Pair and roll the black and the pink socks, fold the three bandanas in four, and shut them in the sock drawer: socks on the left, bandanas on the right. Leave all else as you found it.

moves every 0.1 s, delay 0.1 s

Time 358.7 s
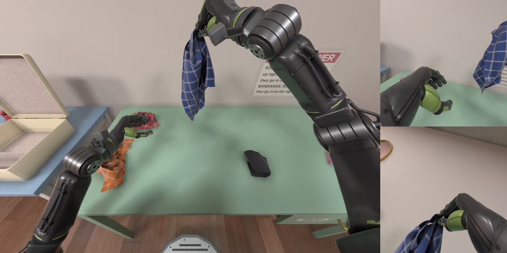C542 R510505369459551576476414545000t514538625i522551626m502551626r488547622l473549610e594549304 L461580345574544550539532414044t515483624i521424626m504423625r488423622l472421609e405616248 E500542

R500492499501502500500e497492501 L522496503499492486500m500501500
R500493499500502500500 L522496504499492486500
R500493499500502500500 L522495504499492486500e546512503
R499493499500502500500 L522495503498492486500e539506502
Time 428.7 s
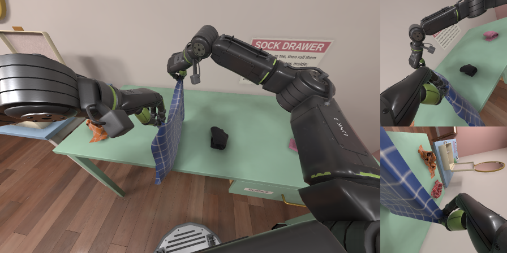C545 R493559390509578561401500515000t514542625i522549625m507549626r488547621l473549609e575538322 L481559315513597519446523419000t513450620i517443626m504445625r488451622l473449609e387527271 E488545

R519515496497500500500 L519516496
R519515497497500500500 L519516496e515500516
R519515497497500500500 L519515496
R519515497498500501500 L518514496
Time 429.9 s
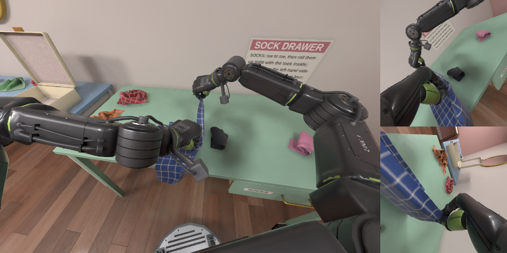C545 R518581386508585552401500515000t514542625i522549625m507549626r488547621l473549609e596549314 L506581311512597519446522419000t513450620i517443626m504445625r488451622l473449609e410534292 E488545

R513511497 L513511496
R508506497499500500500 L508507497
R503502498 L503503498
hold
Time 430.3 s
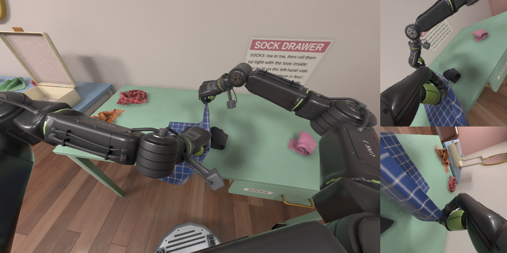C545 R524586385507586550401499515000t514542625i522549625m507549626r488547621l473549609e600552311 L512586310512597519446523419000t513450620i517443626m504445625r488451622l473449609e417537296 E488545

hold
hold
hold
hold
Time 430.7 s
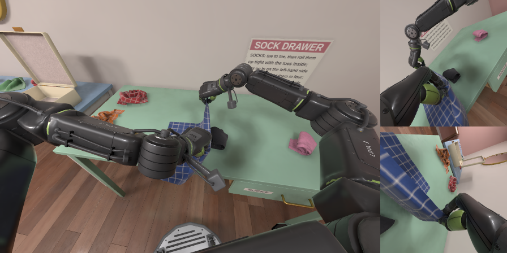C545 R524586385507587549401500515000t514542625i522549625m507549626r488547621l473549609e600552311 L512586310512597519446523419000t513450620i517443626m504445625r488451622l473449609e417538296 E488545

L498499499
R498498499 L497499499
Le499495498
R498498498
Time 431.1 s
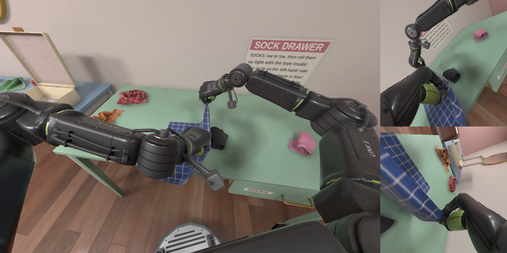C545 R524586385507587549401500515000t514542625i522549625m507549626r488547621l473549609e600552311 L512586310512597519446523419000t513450620i517443626m504445625r488451622l473449609e417538296 E488545

hold
hold
hold
hold
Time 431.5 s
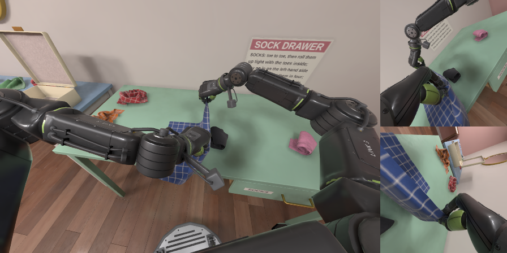C545 R524585385507587550401500515000t514542625i522549625m507549626r488547621l473549609e600552311 L512586310512597519446523419000t513450620i517443626m504445625r488451622l473449609e417536296 E488545

R499499499
hold
hold
hold
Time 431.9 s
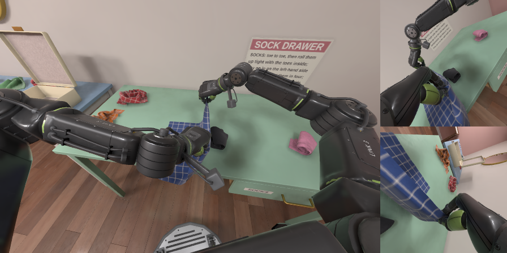C545 R524585385507587550401500515000t514542625i522549625m507549626r488547621l473549609e600552311 L512586310512597519446523419000t513450620i517443626m504445625r488451622l473449609e417536296 E488545

hold
R496495500501500500500 L496495499
R492491501502500499500 L491491500
R485485502504500499500 L485485501
R480481503505500499500e488491508 L481480502
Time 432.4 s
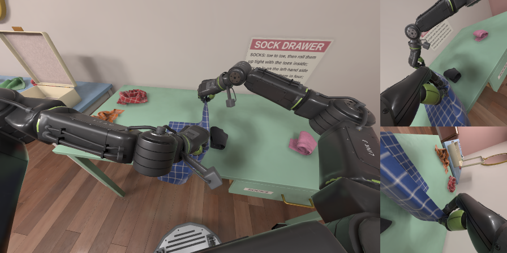C545 R522584386508586551401500515000t514542625i522549625m507549626r488547621l473549609e598551312 L510584310512597519446523419000t513450620i517443626m504445625r488451622l473449609e414535295 E488545

R479478504506500499500 L479478502
R480478504506500499500 L479478502
R480480504506500499500 L480479502
R479479504506500499500 L480478502
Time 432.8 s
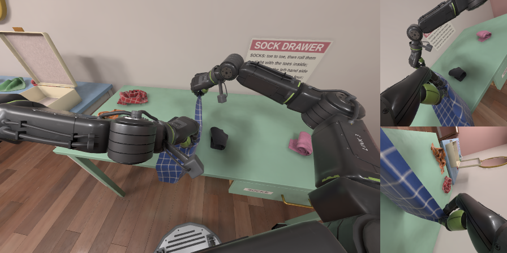C545 R515577388509582556401500515000t514542625i522549625m507549626r488547621l473549609e593548315 L503577312512597519446523419000t513450620i517443626m504445625r488451622l473449609e405531289 E488545

R479479504506500499500 L479478502499499500500
R479478504506499499500 L479479502
R479479504506499499500 L479479502
R480479505506500499500 L479478502
